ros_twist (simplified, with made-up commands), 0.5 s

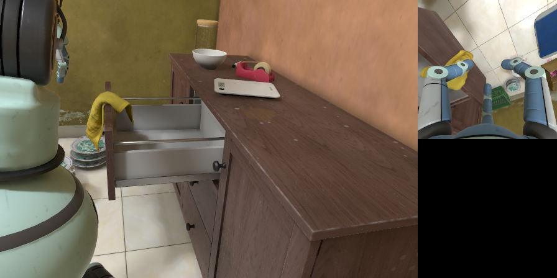R 220 486 836, 0 1 -100, 2 100 1, 59, tips 0 -37 147, 32 19 146, -32 19 146. Camera -176 -478 1115, 69 59 -43, 68 -73 9

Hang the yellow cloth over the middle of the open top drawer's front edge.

twist: {linear: {x: 0.001, y: 0.000, z: 0.002}, angular: {x: 0.00, y: 0.00, z: 0.00}}
gripper: {position: 0.059}
thumb: {thumb_x: 0.000, thumb_y: 0.000, thumb_z: 0.000}
index: {index_x: 0.000, index_y: 0.000, index_z: 0.000}
middle: {middle_x: 0.000, middle_y: 0.000, middle_z: 0.000}
